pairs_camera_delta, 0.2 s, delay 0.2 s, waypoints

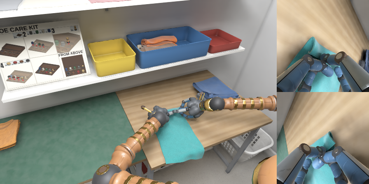R 296 124 1243, -54 20 82, 22 97 -8, 0, tips 0 -2 173, -20 0 142, -1 17 178, -62 0 179. L 135 158 1201, 11 6 99, -23 -97 9, 3, tips 0 4 175, -21 0 142, -2 -19 179, -62 0 179. Base. Camera 920, 1 -77 -64

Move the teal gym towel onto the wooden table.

R: position x=-1 y=-1 z=+0 rotation rx=-0.1 ry=+0.0 rz=-0.1 thumb thumb_x=+0 thumb_y=+7 thumb_z=-5 index index_x=+0 index_y=+0 index_z=+0 middle middle_x=+1 middle_y=-12 middle_z=-6 ring ring_x=+0 ring_y=+0 ring_z=+0 | L: position x=+0 y=+0 z=+1 grip=+10 thumb thumb_x=+0 thumb_y=+10 thumb_z=+0 index index_x=+0 index_y=+0 index_z=+0 middle middle_x=+2 middle_y=-1 middle_z=+0 ring ring_x=-1 ring_y=+0 ring_z=+0 | base forward=+0 left=-1 turn_left=+0.0
